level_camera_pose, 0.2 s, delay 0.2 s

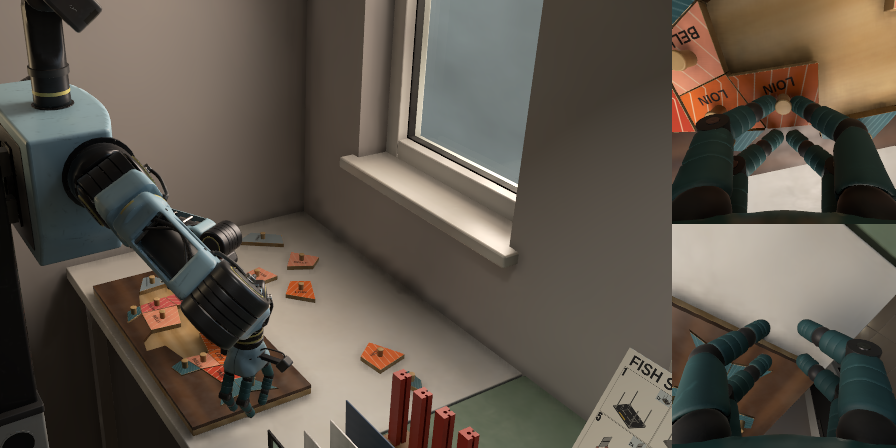R -133 974 1224, 0 100 0, -46 0 -89, 23, tips 19 -19 131, 19 20 131, -19 20 131, -19 -20 131. L -211 1009 1504, 0 100 0, -25 0 97, 10, tips 18 12 132, 19 -14 132, -19 -8 131, -19 10 131. Base. Camera 1872, 1 44 90, 100 -3 0
R467744556500600500454500411023t500500500i500500500m500500500r500500500 L447752626500600500475500597010t500500500i500500500m500500500r500500500 B500500500

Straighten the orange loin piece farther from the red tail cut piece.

Rt500499500i500501500m500501500r500499500 L447752626500600500475500597000t500494498i500509497m500510496r500491497
